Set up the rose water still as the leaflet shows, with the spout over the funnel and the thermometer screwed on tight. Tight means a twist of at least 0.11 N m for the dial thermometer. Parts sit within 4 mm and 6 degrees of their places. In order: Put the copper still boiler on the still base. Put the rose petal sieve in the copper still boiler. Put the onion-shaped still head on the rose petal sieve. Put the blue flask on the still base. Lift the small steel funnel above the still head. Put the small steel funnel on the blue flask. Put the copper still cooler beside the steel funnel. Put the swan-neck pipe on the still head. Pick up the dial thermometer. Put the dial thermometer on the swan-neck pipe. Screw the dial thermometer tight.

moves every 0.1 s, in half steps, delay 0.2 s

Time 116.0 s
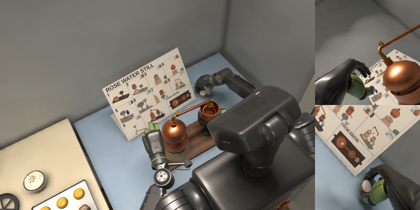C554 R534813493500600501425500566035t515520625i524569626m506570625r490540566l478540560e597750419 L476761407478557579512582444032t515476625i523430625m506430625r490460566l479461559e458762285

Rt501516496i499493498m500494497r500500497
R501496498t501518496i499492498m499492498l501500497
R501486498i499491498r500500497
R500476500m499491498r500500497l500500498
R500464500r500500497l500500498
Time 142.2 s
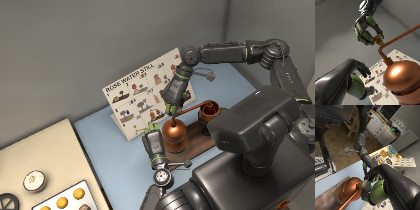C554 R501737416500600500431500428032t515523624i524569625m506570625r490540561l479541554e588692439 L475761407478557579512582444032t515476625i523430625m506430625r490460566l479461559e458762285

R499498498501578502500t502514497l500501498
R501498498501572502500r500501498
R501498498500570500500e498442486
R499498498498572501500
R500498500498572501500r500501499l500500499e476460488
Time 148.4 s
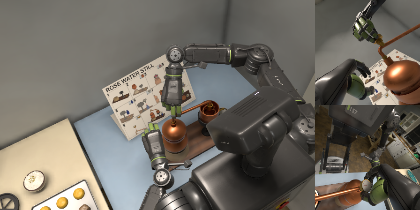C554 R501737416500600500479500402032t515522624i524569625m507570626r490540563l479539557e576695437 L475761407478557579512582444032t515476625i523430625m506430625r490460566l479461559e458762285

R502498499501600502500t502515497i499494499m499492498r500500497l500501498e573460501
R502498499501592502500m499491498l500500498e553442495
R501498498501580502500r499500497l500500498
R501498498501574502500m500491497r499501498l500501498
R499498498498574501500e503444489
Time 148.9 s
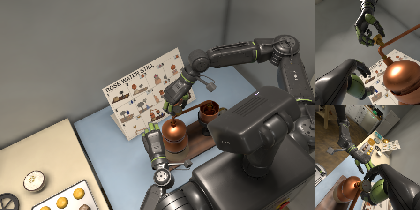C554 R501737416500600501410500457032t515523624i524569625m506570626r491540559l479540554e596687438 L475761407478557579512582444032t515476625i523430625m506430625r490460566l479461559e458762285

R500498500498572501500
R501498498500574500500r500501499l500501499e474458489
R501498498500580500500
R500498500500588500500
R500498500500596500500t501515496i499494498r500501499e420474484
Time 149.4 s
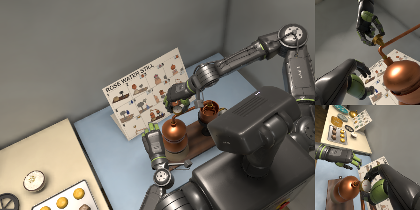C554 R501737416500600501403500524032t515523625i524569625m506569626r490541557l478542552e596674436 L475761407478557579512582444032t515476625i523430625m506430625r490460566l479461559e458762285

R501498498500602500500
R502498499500606500500e397478470
R502498499500606500500
R501498498499594498500
R503498497499576498500e436502473
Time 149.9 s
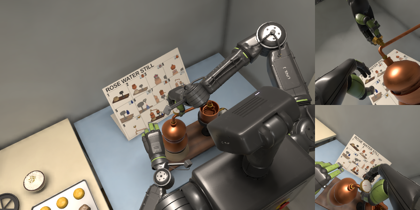C554 R501737416500600501459499591031t515522624i524569625m506569626r490542556l478542551e575667431 L475761407478557579512582444032t515476625i523430625m506430625r490460566l479461559e458762285

R503498497499546498500
R504498499500518500500
R504498499
hold
Rt501514497i499495499m500493498r500501500
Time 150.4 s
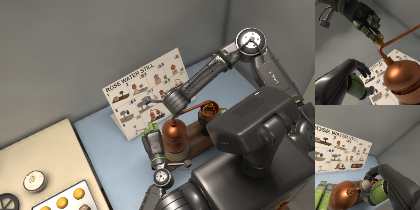C554 R500737416501600501515499599031t515522624i524568625m506569626r490542556l478542551e561667426 L475761407478557579512582444032t515476625i523430625m506430625r490460566l479461559e458762285

R501498498t500511498i499496499m500494498
R501498496t500509499i500497500m500495499
Rt500504500i500499500m500498500
R504498499499498498500t500499500i500501500m500501500r500499500
Rt500497500i500502500m500502500
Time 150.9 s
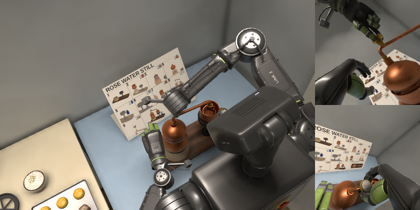C554 R500737416501600501515499599032t515522624i524569625m506570626r490543556l478542551e560667426 L475761407478557579512582444032t515476625i523430625m506430625r490460566l479461559e458762285

R504500499500498500500t500496500i500504500m500504500
R504498499500478500500t500495500i500506500m500508500r500499502l501498502
R504498501498450501500t500497500m500506499r500498506l500499503
R505498503498424501500i500503500m500503499l501498505
R504498501500406500500l500499503e582504530
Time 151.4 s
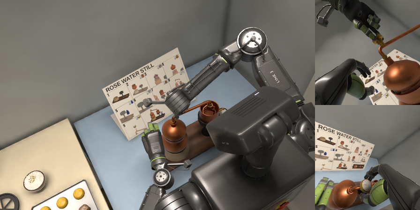C554 R500737416502600501502499600043t515517625i524574625m507576626r490541557l478541552e562667426 L475761406478557579512582444032t515476625i523430625m506430625r490460566l479461559e458762285

R502498499501396502500r500500502
R501498498501394502500r500500502l500500502e600520527
R501498498501400502500r500500502
R501496498499408502500r500500502e574512509
R501496498498416501500r500500502l500500502
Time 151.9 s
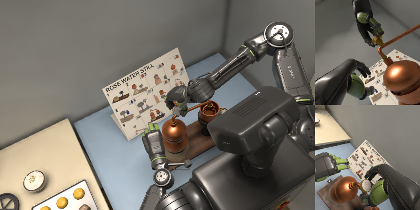C554 R501737416501600501422500563046t515516625i524576625m507577625r490540563l478540557e584670434 L475761407478557579512582444032t515476625i523430625m506430625r490460566l479461559e458762285

R502496499498424501500
R500498500499428502500
R500498500499428502500l501499501
R502498499500428500500e501572516
R502498499500426500500e484596517
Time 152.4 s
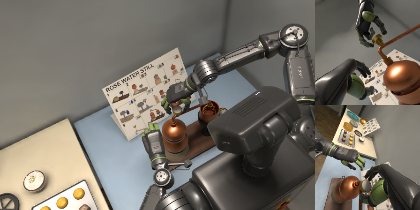C554 R501737416500600501400500492046t515516625i524576625m507577625r490540566l478540559e597675436 L475761407478557579512582444032t515476625i523430625m506430625r490460566l479461559e458762285

R502500499500416500500e462596511
R501500498502404499500
R501500498502396499500
R501498498500394500500
R501498498500400500500e412504484
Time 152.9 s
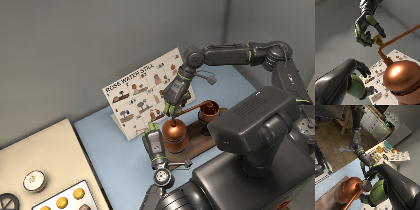C554 R501737416500600500436500424046t515516625i524576625m507577625r490540566l479539560e590695439 L476761407478558579512582444032t515476625i523430625m506430625r490460566l479461559e458763285

R501498498502416499500
R501498498502444499500e446490487
R503500497502476499500
R504498501502494499500
hold
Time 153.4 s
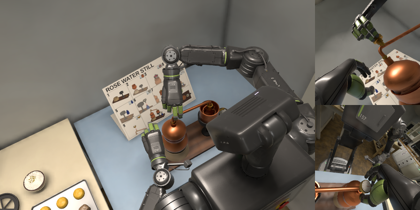C554 R500737415499600498503498400046t515516625i524576625m507577625r490540566l479539560e570697436 L475761407478557579512582444032t515476625i523430625m506430625r490460566l479461559e458762285

hold
R500496500502500499500t500506500i500495500m500495500
R500496500502498499500
Ri500495500m500495500
Rt500505500i500495500m500495500
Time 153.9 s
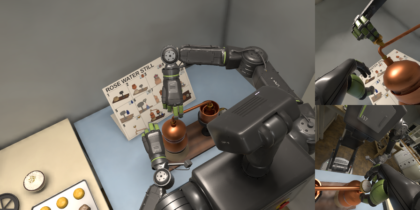C554 R501737416500600499505499400041t515519625i524574625m506575625r490540566l479539560e569696435 L475761407478557579512582444032t515476625i523430625m506430625r490460566l479461559e458762285

Rt500501500i500495500m500495500
Rt500499500i499500500m500495500
R504498499500504500500t501506498i499498499m500499499
R504498499500512500500t501515497i499495499m500497499r500501498l500500498
R502498499500528500500t502517496i500493498m500496498r500500497
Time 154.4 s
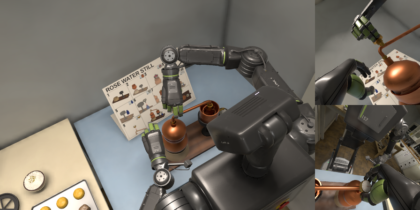C554 R501737416500600499505499400035t515520625i524570626m506569625r490540566l479539560e569696435 L475761407478557579512582444032t515476625i523430625m506430625r490460566l479461559e458762285

R501498498500546500500t501514497l501500497e541498511
R502498499500570500500i499492498m499494498r500500497
R504498499501586502500r500500497l501501497
R503498497501594502500t502514497e583488511
R501500498501594502500t502515497i499492498m500494498r500500497l500500498
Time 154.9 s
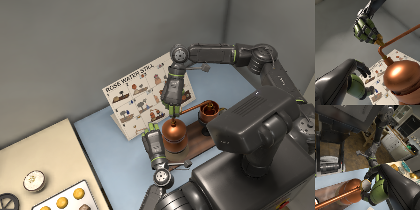C554 R500737416500600500461500408032t514523624i524570625m506570625r490540562l480539557e578696438 L475761407478557579512582444032t515476625i523430625m506430625r490460566l479461559e458762285

R502500499499588502500t503517496i499491498m500493498l500500498e563464500
R502498499499584502500t503519496i499490498m500492498r500501497l500500498
R501500498500580500500l500501498e529444493
R501500498500578500500r499501498
R501500498500576500500m500492497r499501499l500501499e499478496
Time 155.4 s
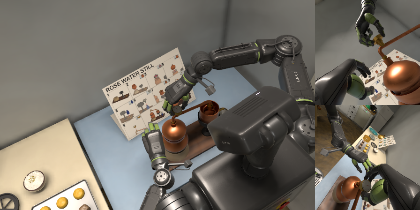C554 R501737416499600501405500468031t514524624i524570625m506570625r491541558l479540553e597689439 L475761407478557579512582444032t515476625i523430625m506430625r490460566l479461559e458763285

R501500498500580500500e485522505
R500500500500584500500e469530507
R501500502501576502500r500501499l500501499
R500500500500564500500
R502498499500538500500
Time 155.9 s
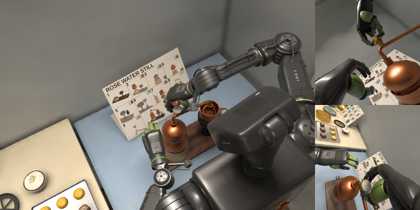C554 R501737416500600501408500540031t515524624i524570625m507570625r490542557l479541552e595685438 L475761407478557579512582444032t515476625i523430625m506430625r490460566l479461559e458762285

hold
hold
hold
R502500499499534498500
R502500499500566500500
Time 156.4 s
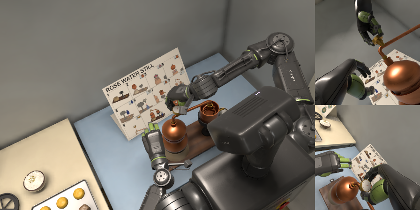C554 R501737416500600501420499559031t515524624i524570625m507570625r490542556l478542551e589685438 L475761407478557579512582444032t515476625i523430625m506430625r490460566l479461559e458763285

R501500498502572499500e429482486
R501500498502564499500
R502500499502554499500t506518495r500501500
R504500499500542500500e458486485
R504500499500530500500t509519495m499491497e471476486
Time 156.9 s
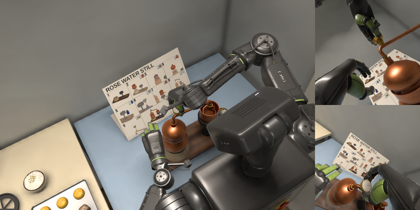C554 R500737416501600501462499592031t511524624i525569625m507570625r490542556l478542551e575682436 L475761406478557579512582444032t515476625i523430625m506430625r490460566l479461559e458763285

R504498499500520500500
Rt510519496i497491498
R504498501500504500500
Rt511519496i497490498m499490497
hold
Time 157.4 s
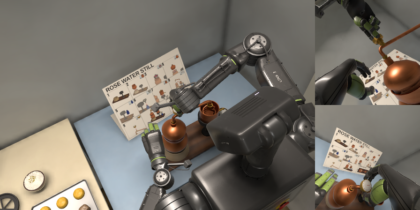C554 R501737416501600501481499598031t511524624i524569625m507571625r490543556l478542551e568679433 L475761407478557579512582444032t515476625i523430625m506430625r490460566l479461559e458762285

Rt512519495
R502500499500500500500
R502500499500496500500
R504500499500492500500e509492502
R504498499500490500500
R504498499500490500500t505519495
R502500499500492500500
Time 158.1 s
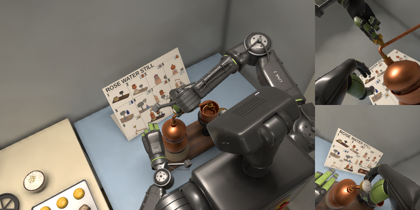C554 R501737416501600501477499597031t517524624i523568625m506570625r490543556l478542551e569678433 L475761407478557579512582444032t515476625i523430625m506430625r490460566l479461559e458762285

Rt502519495m500492497
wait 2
Rt501510498i499495499m500496499
Rt501500500i501500500m499500500
Rt500498500i500502500m500502500
Rt500496500i500504500m500504500
Rt500490500i499512500m501511500r500499502l500499501
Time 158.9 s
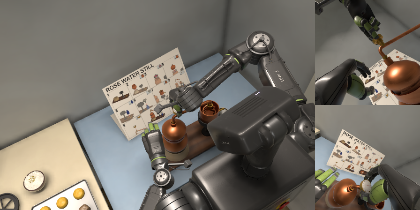C554 R501737416501600501471499596033t518522625i524569626m506570625r490543556l478542551e571678434 L475761407478557579512582444032t515476625i523430625m506430625r490460566l479461559e458762285

Rt498490500r500500504l501497503
Rt498494500i500507500m500506500r500499504l500499504
Rr500498506l500499503
Rt499500500r500498505l500501504
Rr500499504
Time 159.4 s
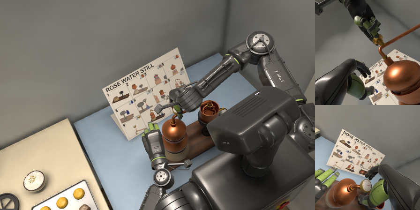C554 R501737416501600501471499596054t516512625i523581626m506581625r490542560l478540554e571678434 L475761407478557579512582444032t515476625i523430625m506430625r490460566l479461559e458762285

hold
Rt499501500r500500502l500500501
hold
Rl500499501
hold
R504490499
R504476499l501500501
R504464499
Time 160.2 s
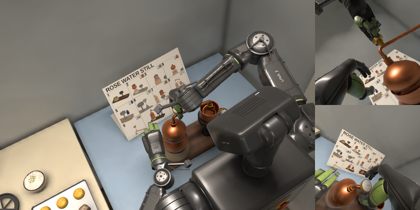C554 R501737416501600501471499596053t515513625i523581626m506581625r490540566l478540559e571678434 L475761407478557579512582444032t515476625i523430625m506430625r490460566l479461559e458762285

R506456500
R524454503
R550458508l500499500
R575462505
R591464496e584466500
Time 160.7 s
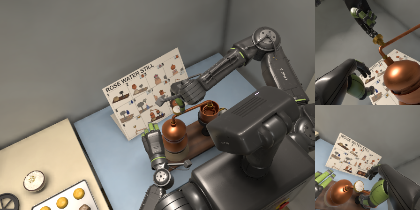C554 R504727417501600501471499596053t515513625i523581626m506581625r490540566l479540559e574674433 L475761407478557579512582444032t515476625i523430625m506430625r490460566l479461559e458762285

R589468484e583450490
R582472474
R563478473
R542484479e531484491
R521492487e518482490 L500498500
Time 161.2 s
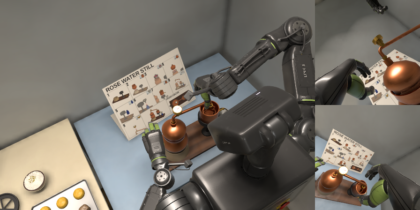C554 R526718413500600502471499596053t515513625i523581626m506581625r490540566l479539559e594665433 L476761407478557579512582444032t515476625i523430625m506430625r490460566l479461559e458762285

R508496493e507488494
hold
hold
hold
L496496487t500512500i500488500m500488500
L490492474t500514500i500486500m500486500
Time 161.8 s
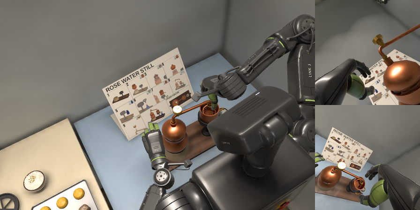C554 R530717411501600501472499596053t515513625i523581626m506581625r490540566l479539559e599662431 L475761407478557579512582444032t515476625i523430625m506430625r490460566l479461559e458762285

L483486457
L477482442
L468480428
L464478421e477428417
L468480426e482426424
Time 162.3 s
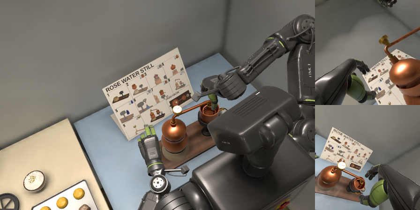C554 R530717411501600501471499596053t515513625i523581626m506581625r490540566l479539559e599662431 L471758398478558579512582444059t515490625i523416625m506416625r490460566l479461559e454756276

L475484438e480428441
L482486455
L488490472
L495496489
L501498496
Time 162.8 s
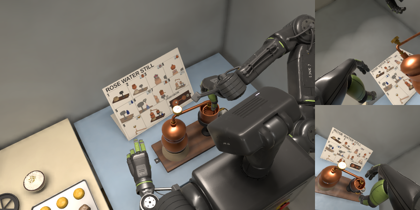C554 R530717411501600501471499596053t515513625i523581626m506581625r490540566l479539559e599662431 L463754380478557579512582444059t515490625i523416625m506416625r490460566l479461559e448737259

hold
L502498499
hold
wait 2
L502498501
hold
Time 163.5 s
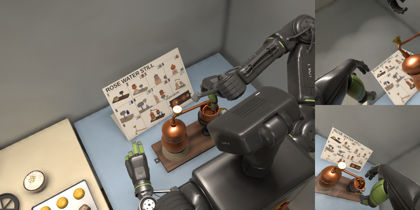C554 R530717411501600501471499596053t515513625i523581626m506581625r490540566l479539559e599662431 L462753379478557579512582444059t515490625i523416625m506416625r490460566l479461559e447734257

hold
hold
hold
hold
hold
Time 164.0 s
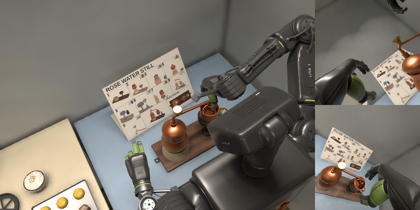C554 R530717411501600501471499596053t515513625i523581626m506581625r490540566l479539559e599662431 L462753379478557579512582444059t515490625i523416625m506416625r490460566l479461559e447735258

hold
hold
hold
hold
hold
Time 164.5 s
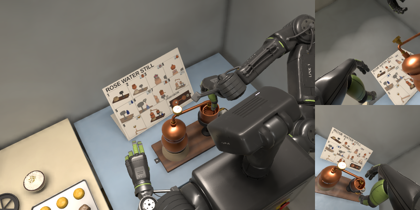C554 R530717411501600501471499596053t515513625i523581626m506581625r490540566l479539559e599662431 L463753379478557579512582444059t515490625i523416625m506416625r490460566l479461559e447735258

done
